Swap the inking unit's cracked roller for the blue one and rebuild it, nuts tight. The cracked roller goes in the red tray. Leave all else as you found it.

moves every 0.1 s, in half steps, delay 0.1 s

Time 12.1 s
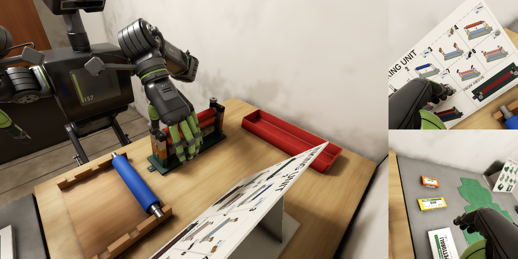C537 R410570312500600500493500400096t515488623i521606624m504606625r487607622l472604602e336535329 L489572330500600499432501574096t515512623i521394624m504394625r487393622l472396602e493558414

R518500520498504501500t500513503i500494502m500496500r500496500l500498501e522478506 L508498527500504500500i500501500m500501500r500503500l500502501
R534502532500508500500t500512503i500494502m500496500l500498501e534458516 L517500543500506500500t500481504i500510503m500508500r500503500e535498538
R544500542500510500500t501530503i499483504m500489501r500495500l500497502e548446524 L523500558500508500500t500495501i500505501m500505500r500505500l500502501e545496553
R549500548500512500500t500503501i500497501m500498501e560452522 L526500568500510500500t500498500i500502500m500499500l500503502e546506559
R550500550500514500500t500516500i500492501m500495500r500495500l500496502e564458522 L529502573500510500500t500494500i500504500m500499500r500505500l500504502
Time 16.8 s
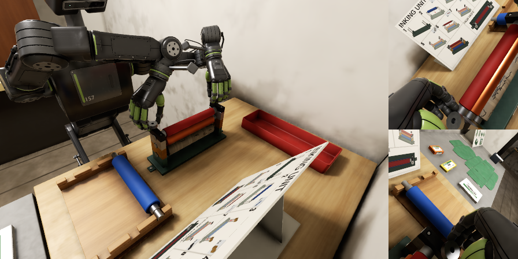C537 R471587368500600499443499418032t515524624i521571625m504572626r488573622l472575610e415531361 L520584413500600500470500595036t515479625i521428625m504428626r488428622l472425609e512574501

Rt500509499i500496500m500497499l501493500 Lt500493499i500503500m500502500l500507500
Rt503534489i500484496m500492497r500495500 Lt502475493i500512497m500506498
Rt500503500i500498500m500496500r500495500l500495500 Lt505459480i499522492m500512495
Rt500495501i500501500r500495500l500495500 Lt508452468i499529487m500517493
Rt502517494i499489497m500497499r500497500l500497500 Lt507455470
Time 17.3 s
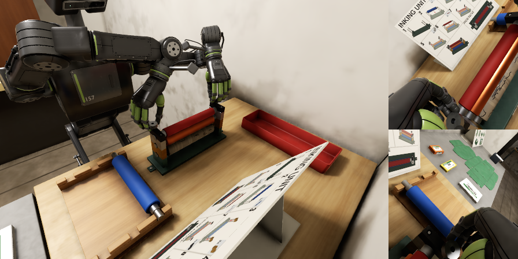C537 R471587368500600499443499418024t515528624i521568625m504566625r488564622l473566610e415531361 L520584414500600500470500595018t517465622i522434625m503430625r488433622l472432609e512574501

Rt505541480i499477492m500492496 Lt506455470i498531486m501521492r500504500l500504500
Rt506547473i499473489m500489494 Lm502522491
R496498497500498500500t507547472i499471488m501488495 L499496498500498500500
R496498497501486502500t508549467i499468485m501487494e496504489 L502496499500484500500
R496496497500470500500e493506479 L502498499500470500500
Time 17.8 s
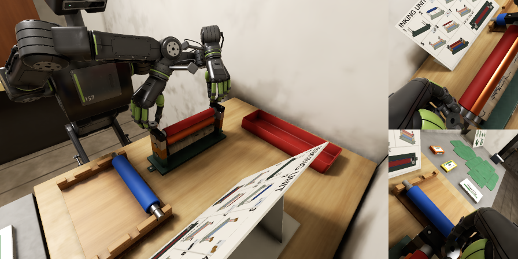C537 R471587369499600500447499415019t515532623i519568625m504564624r488563622l473565610e415531361 L520584414499600499466500594012t518460620i522435625m503430626r488437621l472436609e512574501

R496496497500464500500 L502502499501462497500t504461474i498532485m502523490
R496496497500462500500 L502502499501460497500
R496496497500462500500 L503502501501460497500t504462474i498530486
R495496496500458500500 L504504503502456499500t506460473i499524489m501517493
R495496496500432500500e458484466 L504506503502430499500t505463476i499522490m500515494
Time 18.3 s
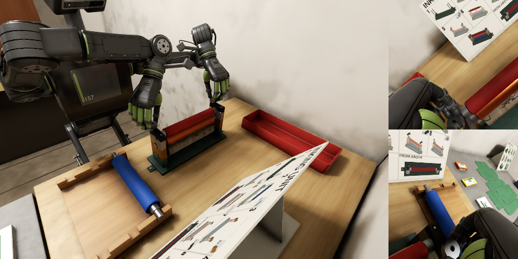C537 R471587369499600500475500403019t516533623i519568625m504564624r488563622l473565610e412530356 L520583412500600499439501579011t517461621i521438624m504432625r488437621l472436609e513573498

R497496495500408500500e470488475 L504506503504406500500t505465479i499520492e519484439
R497496495499410498500 L502504503504410500500t504467480i498519492m500514495e514470439
R498496497501428497500 L502506503503426498500t503469482i497518493e508458457
R498496497502438499500e458518450 L501506506504438500500t502470483i498517493m501513495e500438475
R498496497500440500500 L500506509504440500500t502471484m501512496e493416479
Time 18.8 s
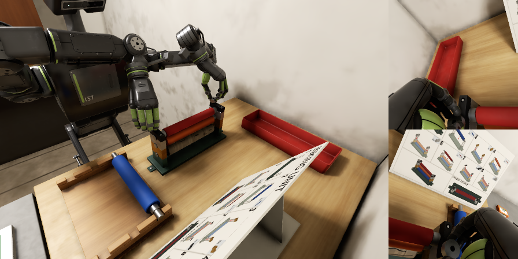C537 R470587369499600500543500410019t516533623i519568625m504564624r488563622l473565610e400528346 L520583412500600498402501522010t518461621i522438624m503432625r488437621l472436609e516567485

R501496497500436500500t506548468m501487495 L500506509505434502500t502472485i498516494e487402480
R501496497499434498500 L500506509504430503500t502472484e481404469
R499496498501432497500 L500506509503428501500t502469482i497518493m501513495e477412462
R499496498502420499500t507547469 L500506512504418500500e471414452
R501496497500406500500t506546472i501469487m501488495 L500506512505404502500t502468481i498519492m501513495e464414440
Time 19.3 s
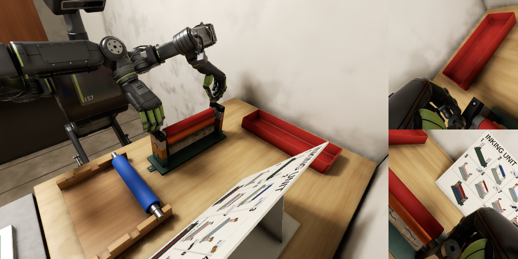C537 R470587368499600500587501451019t515533623i519568625m504564624r488563622l473565610e389535334 L521583411501600498408500462010t519461622i522438624m504433625r488437621l472436609e513544478

R500496500499410498500t502524491i501484496m500494498 L498506513504408503500t501472485i498516493m501511496l500499500e465432441
R500496500499426498500t499500500i501500500m500501500 L496506514503426501500t498489495i498506498m500505499r500496500l500496500e473456455
R501496502500452500500t499498500i501502500m500503500r500503500l500503500 L496506514503452501500t496509502i498495501m500498501r500492500l500492500e485478472
R501496502500478500500t499497499i499504500m500505500r500505500l500505500 Lt495515503i499491502m500495501r500492500l500492500
Rt499492500i500506500m500507501r500508500l500508500 Lt493517503i499489502m500494501l500495500
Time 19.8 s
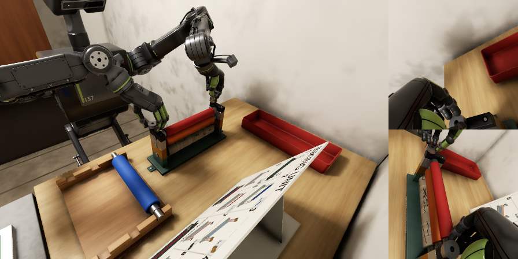C537 R470587368499600499599501513026t516528623i519571625m503567624r488566622l473568610e381547325 L522583412501600499449500414018t520466623i521434625m504432625r488430622l472428609e505528466

Rt499492500i501504500m501504501 Lt492516502m500497500
Rt500495501i501499500m501501501r500503500 Lt492515501i500498500
R499500498t500499501i501496500 Li500501500
Lt501498500
R497500499 L496498497t503495500
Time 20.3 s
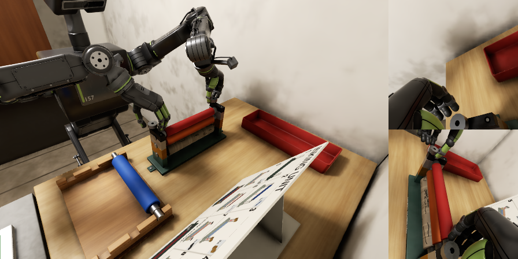C537 R470587368499600500599501513034t515522624i521571625m504571625r488571622l473573610e381547325 L521584413500600500449500414039t512483624i521429626m504429625r488429622l472427609e505528465

Rt500501500 L496500497t503495500
hold
hold
Lt500499500
hold
R496496502500510500500 L497498499500510500500e495494503
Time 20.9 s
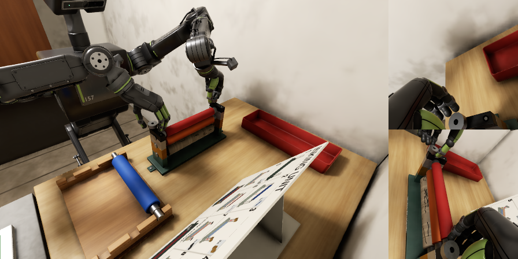C537 R470587368499600499599501513033t515523624i521570625m504571625r488571622l473573610e381547325 L521585412500600500449500414034t515478624i521429626m504429625r488429622l472427609e505528465

R495494503500526500500 L498498496500526500500e489484509
R496494505500554500500 L496498497500554500500
R497496504500584500500 L497496499498582501500e501498556
R500500504500600500500 L496498502499600503500
R502500504499608498500 L497498504498608501500
